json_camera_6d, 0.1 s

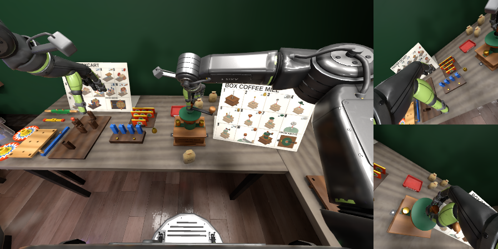R 15 -90 550, 0 69 72, 23 -71 67, 16, tips 16 31 124, 24 62 125, 6 62 124, -9 40 60, -21 39 55. L -295 -83 394, 0 69 73, 0 73 -69, 96, tips 15 12 123, 21 -106 124, 4 -106 125, -13 -107 122, -28 -104 102. Base. Head 0 47. Camera 558, 0 -69 -73
{"right": {"position": [0.015, -0.090, 0.550], "rotation": [-0.974, -0.162, 0.156, 0.225, -0.707, 0.671], "gripper": 0.016, "thumb": [0.016, 0.031, 0.124], "index": [0.024, 0.062, 0.125], "middle": [0.006, 0.062, 0.124], "ring": [-0.009, 0.040, 0.060], "little": [-0.021, 0.039, 0.055]}, "left": {"position": [-0.295, -0.083, 0.394], "rotation": [1.000, 0.003, -0.002, -0.004, 0.726, -0.688], "gripper": 0.096, "thumb": [0.015, 0.012, 0.123], "index": [0.021, -0.106, 0.124], "middle": [0.004, -0.106, 0.125], "ring": [-0.013, -0.107, 0.122], "little": [-0.028, -0.104, 0.102]}, "base": [0.000, 0.000, 0.000], "head": [0.004, 0.813]}

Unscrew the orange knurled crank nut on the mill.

{"right": {"position": [0.016, -0.091, 0.551], "rotation": [-0.970, 0.180, -0.166, -0.245, -0.703, 0.668], "gripper": 0.002, "thumb": [0.016, 0.045, 0.120], "index": [0.023, 0.056, 0.123], "middle": [0.006, 0.057, 0.122], "ring": [-0.009, 0.040, 0.059], "little": [-0.021, 0.040, 0.053]}, "left": {"position": [-0.295, -0.083, 0.394], "rotation": [1.000, 0.005, 0.000, -0.004, 0.726, -0.688], "gripper": 0.096, "thumb": [0.015, 0.012, 0.123], "index": [0.021, -0.106, 0.124], "middle": [0.004, -0.106, 0.125], "ring": [-0.013, -0.107, 0.122], "little": [-0.028, -0.104, 0.102]}, "base": [0.000, 0.000, 0.000], "head": [0.004, 0.813]}
